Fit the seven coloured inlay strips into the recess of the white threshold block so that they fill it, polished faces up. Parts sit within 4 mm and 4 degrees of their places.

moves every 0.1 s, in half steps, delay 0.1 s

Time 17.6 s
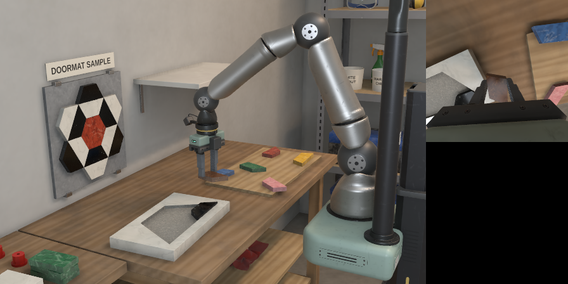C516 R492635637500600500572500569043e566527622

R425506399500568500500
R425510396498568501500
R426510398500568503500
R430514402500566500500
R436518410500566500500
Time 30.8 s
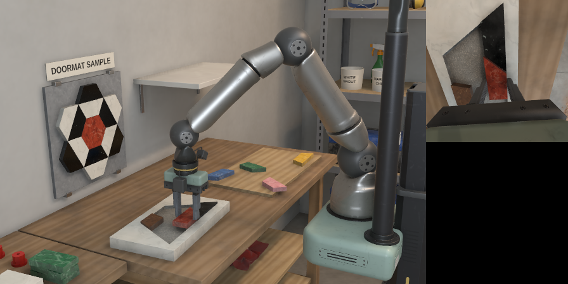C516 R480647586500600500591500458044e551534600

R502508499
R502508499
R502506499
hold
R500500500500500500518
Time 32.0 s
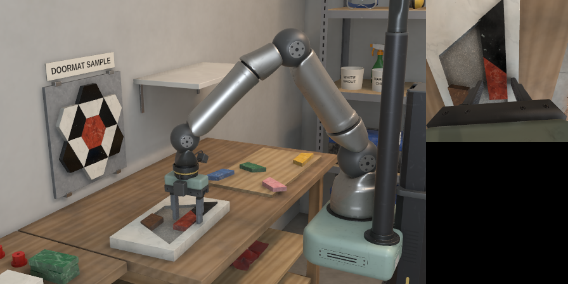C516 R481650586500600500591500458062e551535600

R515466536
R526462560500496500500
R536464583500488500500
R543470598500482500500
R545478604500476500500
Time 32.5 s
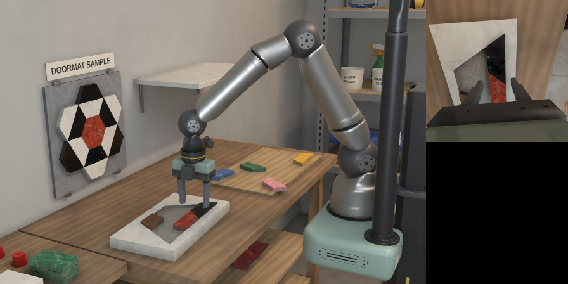C516 R486641598500600500592500462062e559529606

R546482606500472500500
R546486606502470499500
R544490607502470499500
R544492607500470500500
R547494607500470500500
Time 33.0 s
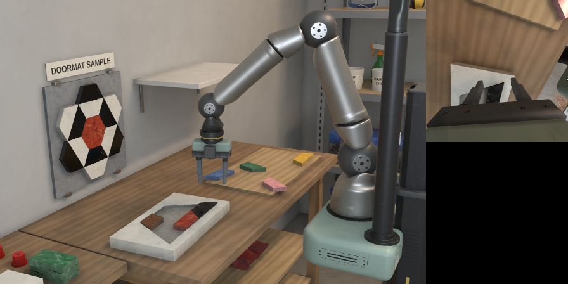C516 R499637627500600500599500487062e571524615

R546496606502468499500
R546500606502468499500
R546500606502468499500
R546502606500470500500
R544504607500470500500
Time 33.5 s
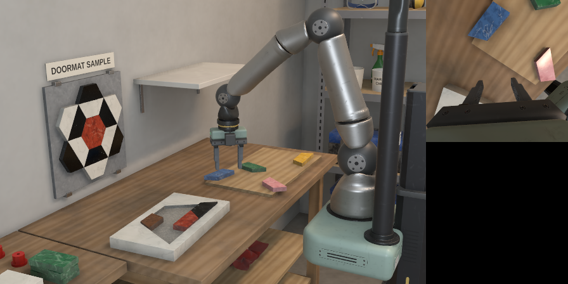C516 R512636657500600500599500516062e576523622

R544506607502468499500
R546510606502468499500
R545514604500470500500
R542518601500470500500
R541522592502470499500
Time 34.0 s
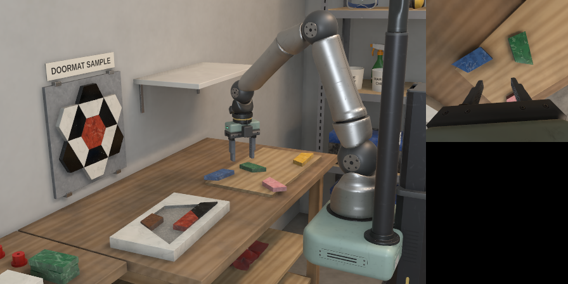C516 R524638686500600500590501544062e575526633

R533526576502472499500
R524526557500476500500
R513524533501482502500
R505520514503490500500
R502512503502496499500
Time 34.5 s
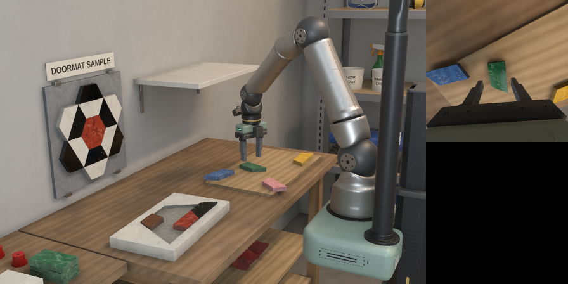C516 R532645704500600500577501564062e572530645

hold
R500500500500500500500
hold
hold
R502504499
R502510499
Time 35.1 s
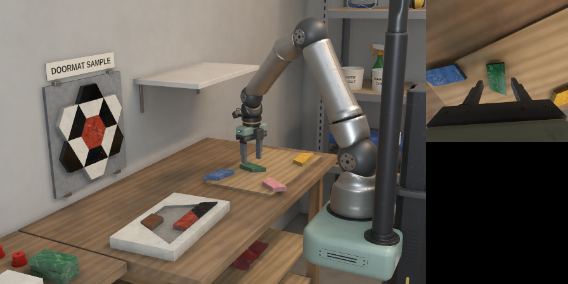C516 R532646705500600500576500565062e571531646

R500518500
R499522498
R499520498500498500500
R500512500
R500506500
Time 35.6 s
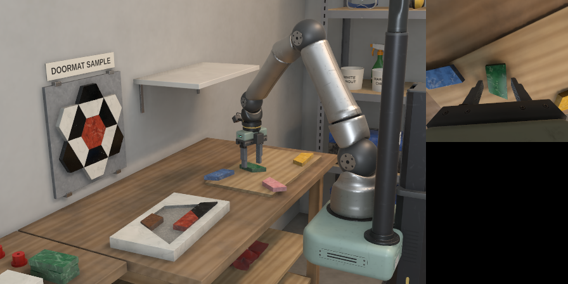C516 R532651704500600500575500566062e570532647

hold
hold
R500500500500500500460
R500500500500500500460
R500500500500500500460
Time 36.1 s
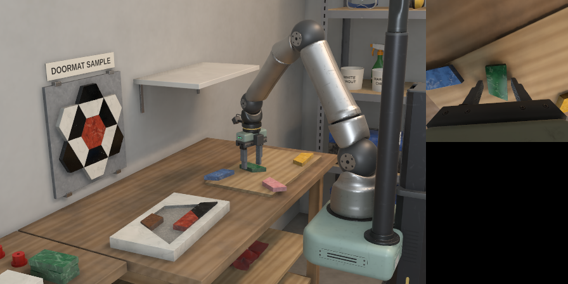C516 R532651704500600500575500566060e569533648

R500500500500500500490
R500500500500500500490
R500500500500500500490
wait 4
R498488497
R494474489
R485462464
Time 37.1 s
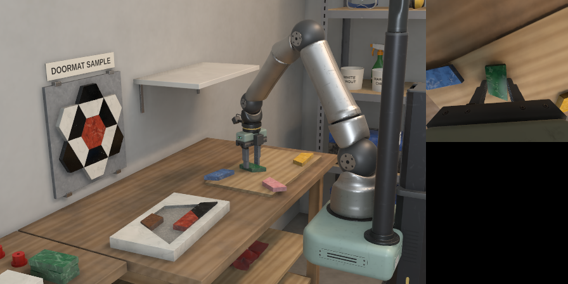C516 R532651704500600500575500566044e570532647

R472456438500504500500
R462458411500508500500
R456466397500512500500
R452474391500518500500
R450478389498524501500
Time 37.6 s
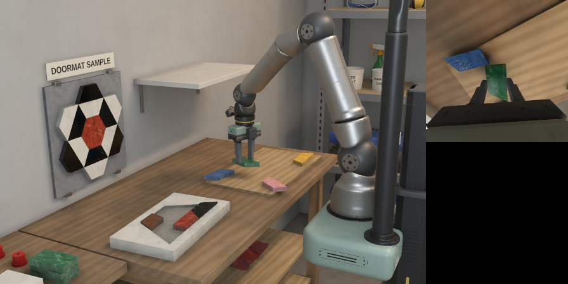C516 R524640686500600501579500562044e574526634

R452484388498528501500
R452488388497530500500
R449490388499530498500
R449492388500528500500
R451492387500528500500
